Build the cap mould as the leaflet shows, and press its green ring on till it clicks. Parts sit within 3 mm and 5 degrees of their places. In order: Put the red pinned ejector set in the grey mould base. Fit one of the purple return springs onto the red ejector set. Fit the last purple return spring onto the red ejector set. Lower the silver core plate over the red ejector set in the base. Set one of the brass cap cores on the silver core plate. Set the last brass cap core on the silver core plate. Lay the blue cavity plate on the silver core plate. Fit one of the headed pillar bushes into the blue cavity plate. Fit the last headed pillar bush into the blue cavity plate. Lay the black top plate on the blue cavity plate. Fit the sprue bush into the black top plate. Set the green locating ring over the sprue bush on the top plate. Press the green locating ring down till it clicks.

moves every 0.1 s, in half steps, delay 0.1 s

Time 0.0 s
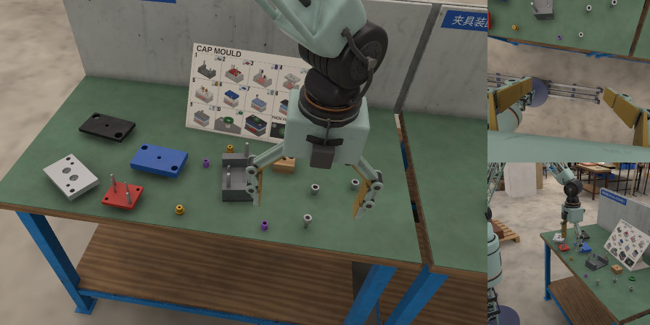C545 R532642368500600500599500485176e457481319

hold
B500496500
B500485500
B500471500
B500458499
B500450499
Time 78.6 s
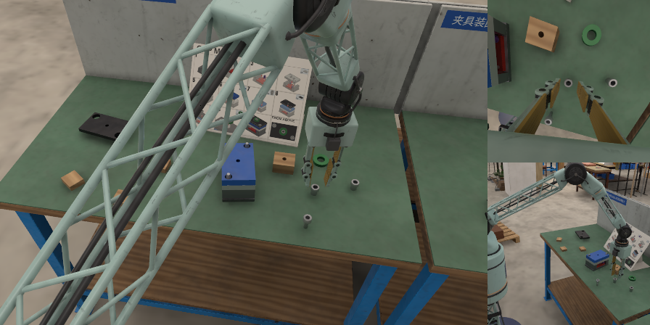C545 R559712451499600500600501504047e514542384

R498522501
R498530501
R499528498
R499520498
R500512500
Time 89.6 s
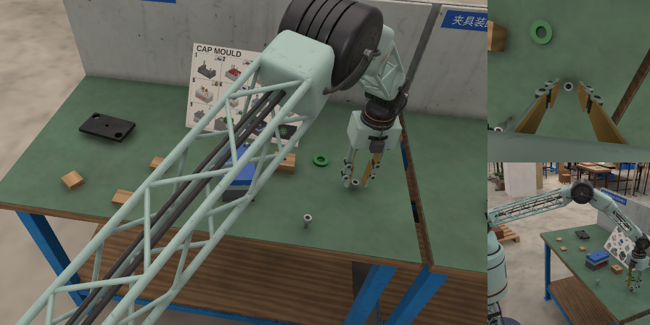C545 R592719457500600500600500504046e531564385

hold
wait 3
R500500500500500500494
hold
hold
hold
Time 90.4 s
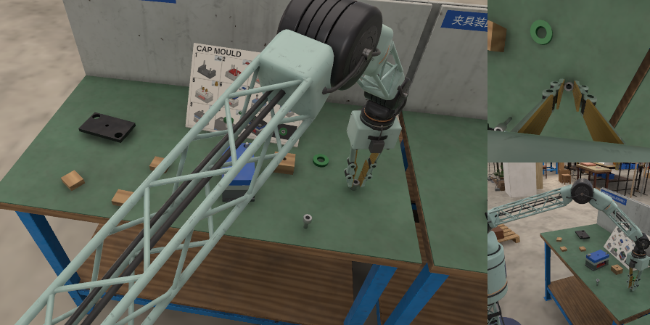C545 R592719457501600500600499504025e531564385

hold
hold
R500484500
R496468500
R486448503
R470440508
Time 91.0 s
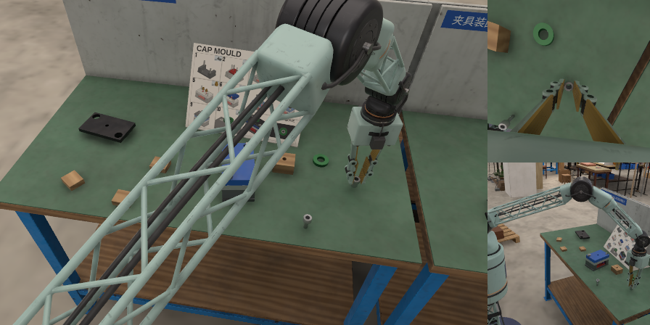C545 R591713458501600501600499504025e529559383

R445440514
R423450520
R411464524
R405472525
R405478525
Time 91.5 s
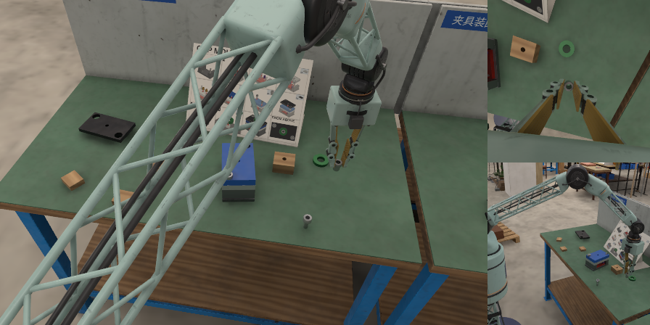C545 R570700463502600500600498504025e515544385

R405480525
R403480526
R405478525
R405478525
R405480525
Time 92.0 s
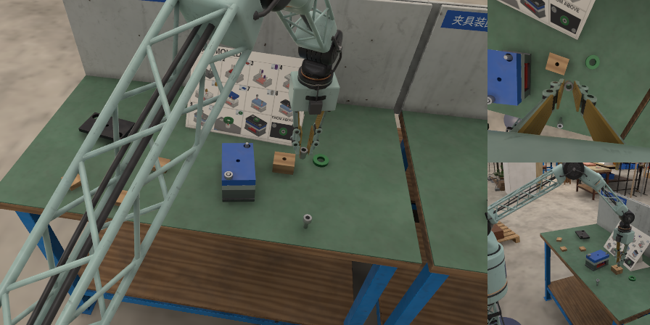C545 R543695470502600500600498504025e499536389

R405478525498500501500
R405480525
R408478526
R411482524
R421488521
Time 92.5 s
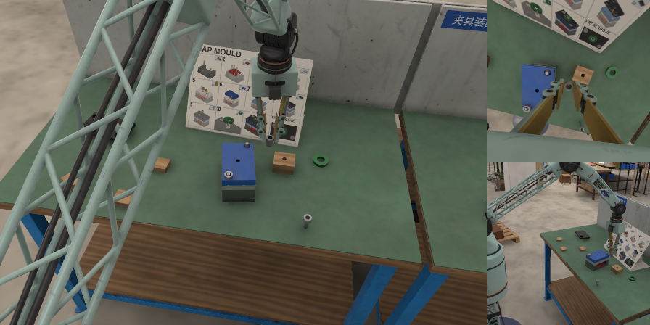C545 R518689477503600500600497504025e482530392

R433494518
R451502513
R465508511
R483512506
R496510500
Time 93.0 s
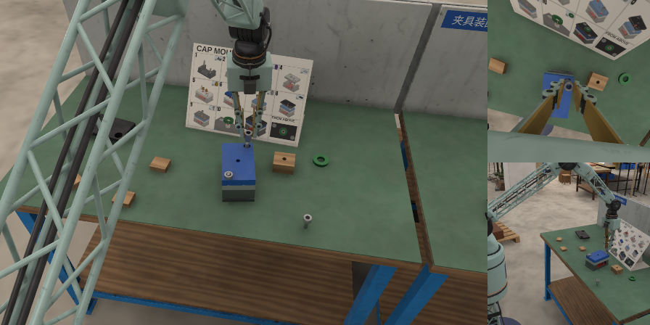C545 R505690480502600499600498504025e475530395

R499506498
hold
R500500500
hold
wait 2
R502502499502500499500
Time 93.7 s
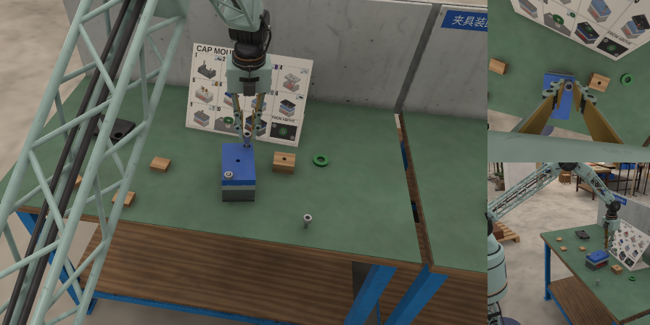C545 R505691480501600499600499504025e476530395

R502506499
R500508500
R500510500
R499512498
R500512500
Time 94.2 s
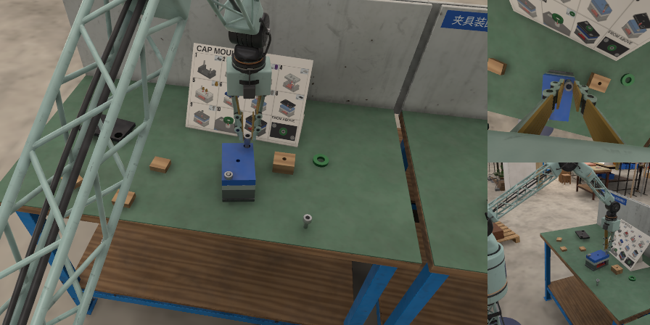C545 R506693480502600500600498504025e476531395

R500512500
R500510500
R500510500
R500510500
R500510500
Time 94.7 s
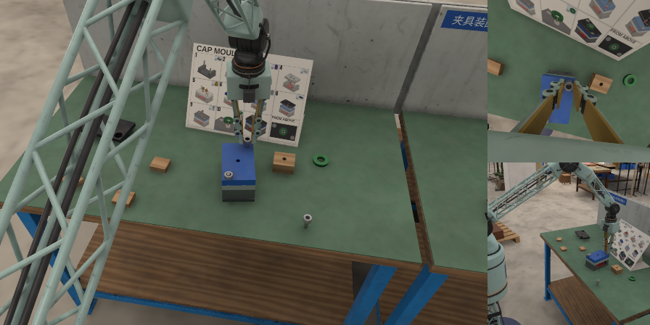C545 R505696480502600500600498504025e476533396

R500510500
R500510500
R500512500
R500510500
R500510500
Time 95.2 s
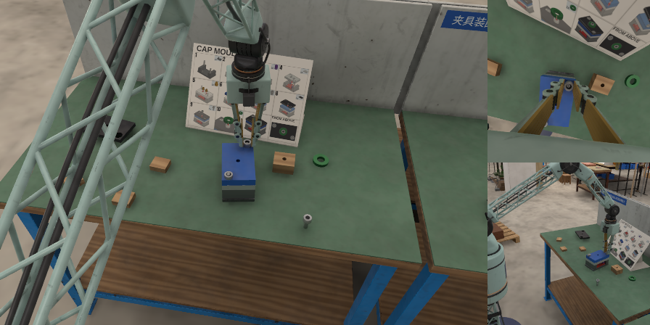C545 R505699480502600500600498504025e477534397

R500508500
R500506500
hold
hold
R500500500500500500512
hold
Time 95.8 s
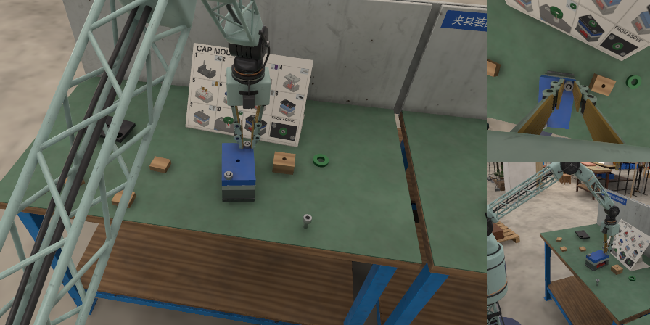C545 R505701480502600500600498504025e477535398

hold
hold
hold
hold
R500486500
R496472502500498500500
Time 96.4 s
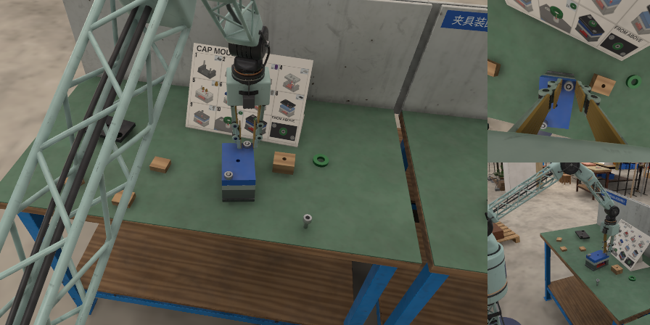C545 R505700480502600500600498504037e477534397

R475466508500494500500
R448472517500490500540
R423488525500484500540
R410502529498480501540
R402514533498478501540
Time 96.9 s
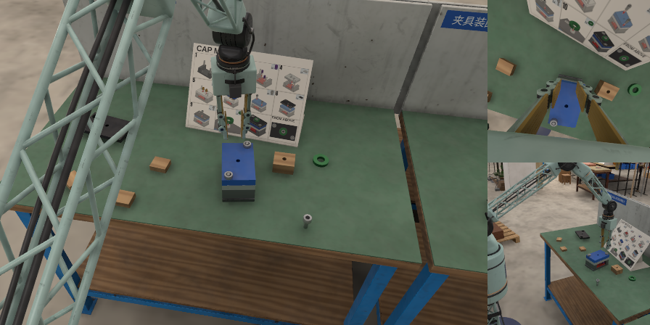C545 R490694485502600500599498516056e467532399

R402514531500476500540
R403512530500474500540
R402514531501472502536
R402516533501470502500
R402514531501470502500
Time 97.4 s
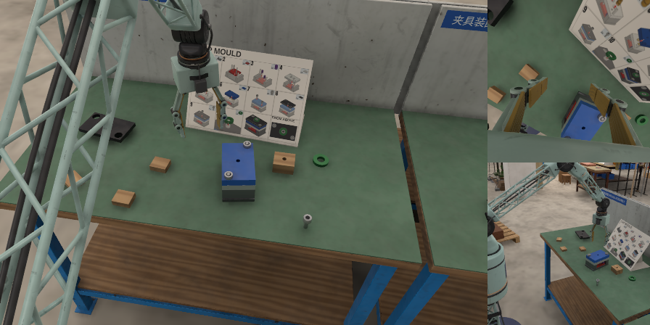C545 R463698493502600500591498540120e450537405

R402514531502470504500
R403514530502470504500
R403514530501470502500
R402516533499468503500
R402516533499468503500
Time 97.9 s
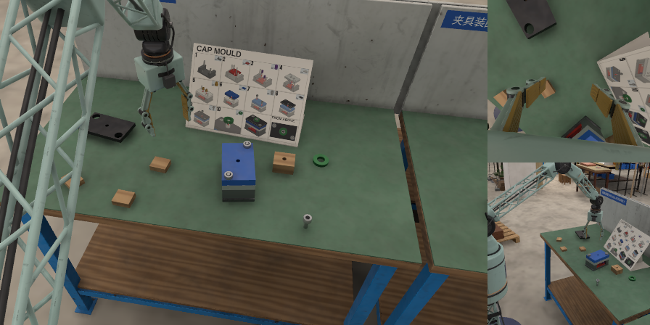C545 R436702502502600499576499566120e434544410

R403514530502470504500
R402514531504470503500
R403514530502472504500
R404516532501472502500
R404514532503474501500
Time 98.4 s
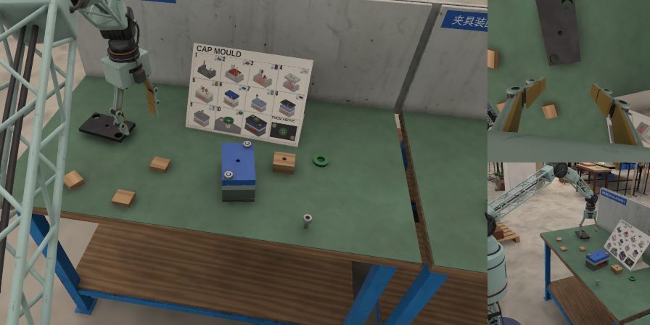C545 R409706511501600499554500584120e418555415

R403514530504476503500
R410514529502478504500
R424518527501482502500
R435518521501486502500
R451518518504490503500
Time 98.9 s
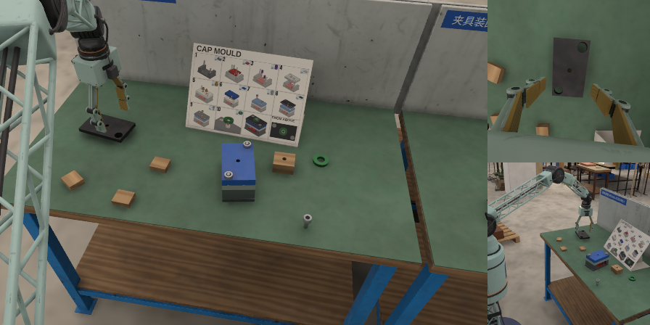C545 R386710518501600499537501593120e405568418

R466518512504494503500
R481514507502496504500
R493510504
R498506501
hold
